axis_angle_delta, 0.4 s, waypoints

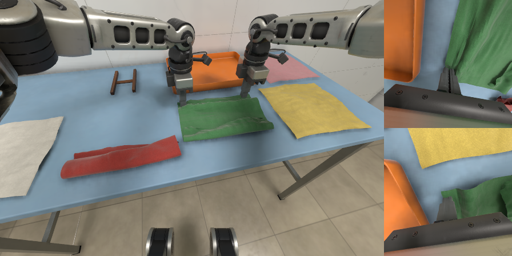R 574 -192 13, 0 0 -100, -98 -21 0, 0. L 528 32 13, 0 0 -100, -98 -22 0, 2. Base. Head 0 49. Camera 117 0 343, 66 0 -75, 0 -100 0

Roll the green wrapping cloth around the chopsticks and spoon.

right position: -0.1 0.0 0.1; rotation: -0.28 0.96 -0.02 0.3; gripper: 0.4
left position: 0.0 0.1 -0.3; rotation: 0.77 0.60 -0.20 0.3; gripper: 0.3
head: -0.1 0.0
